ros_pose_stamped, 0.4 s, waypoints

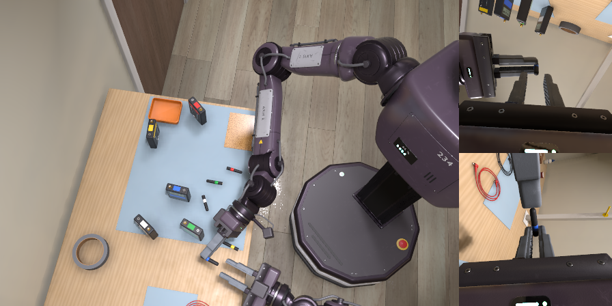R 627 -142 161, 94 19 -28, 29 2 96, 9. L 607 -78 166, 43 -90 -11, 86 44 -26, 26. Camera 686 40 1302, -22 -30 -93, -81 58 0
right_pose: {position: {x: 0.6274, y: -0.1418, z: 0.1606}, orientation: {x: 0.520, y: 0.610, z: 0.471, w: 0.369}}
right_gripper: {position: 0.0090}
left_pose: {position: {x: 0.6073, y: -0.0784, z: 0.1662}, orientation: {x: 0.311, y: 0.676, z: -0.426, w: 0.514}}
left_gripper: {position: 0.0259}

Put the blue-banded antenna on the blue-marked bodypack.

right_pose: {position: {x: 0.6275, y: -0.1417, z: 0.1604}, orientation: {x: 0.519, y: 0.611, z: 0.471, w: 0.369}}
right_gripper: {position: 0.0000}
left_pose: {position: {x: 0.6219, y: -0.1068, z: 0.1614}, orientation: {x: 0.308, y: 0.678, z: -0.424, w: 0.516}}
